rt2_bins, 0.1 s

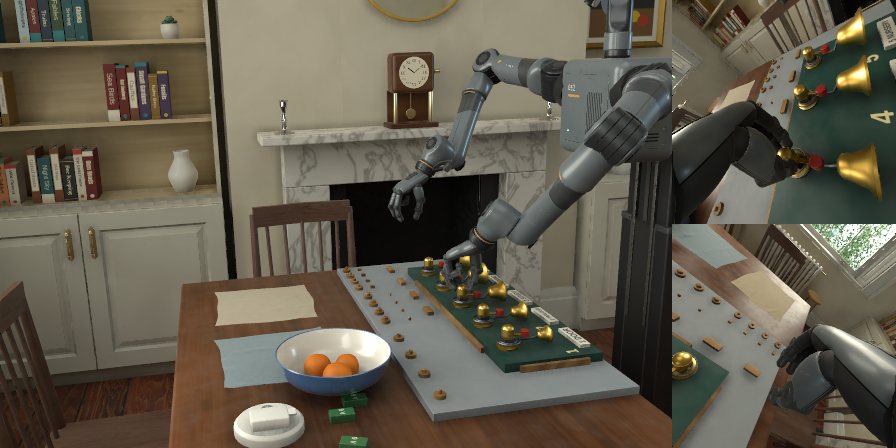R 505 -321 182, -1 0 -100, 100 4 -1, 31, tips 17 23 123, 26 71 125, 6 71 124, -13 40 67. L 468 73 89, 1 1 -100, -63 78 0, 17, tips 17 -29 123, 25 -61 124, 6 -64 124, -14 -42 56. Base. Camera 1011 1602 654, -14 -96 -24, -99 15 -3

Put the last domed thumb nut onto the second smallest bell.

0 128 128 128 128 128 128 173 128 128 128 128 128 128 128 128 128 128 128 128 127 128 128 128 128 89 249 128 128 128 128 128 128 128 128 128 128 128 128 128 128 128
